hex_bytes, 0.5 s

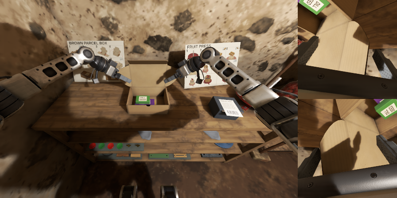R 129 316 498, -61 71 36, -58 -9 -81, 110. L -142 316 498, 62 71 34, -57 10 82, 110. Base. Head 0 45. Camera 1281, 0 71 71, 100 0 0

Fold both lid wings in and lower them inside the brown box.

7FB82484E80180A8025D17F47E18517FE80E8005E0800800800800800
